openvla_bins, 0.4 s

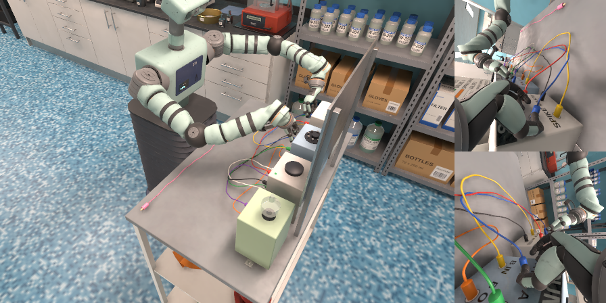R 267 -54 1153, 43 77 47, 38 -63 68, 12, tips 15 22 91, 14 57 91, 6 36 60. L 368 -160 1271, 29 86 41, 68 -49 55, 11, tips 15 -22 91, 14 -57 92, 5 -36 59. Base. Camera 864, 1 -73 -68

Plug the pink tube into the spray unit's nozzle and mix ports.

98 124 120 126 157 155 41 128 128 128 128 128 128 128 128 128 116 108 137 129 104 101 40 127 128 128 128 128 128 128 128 128 128 128 128
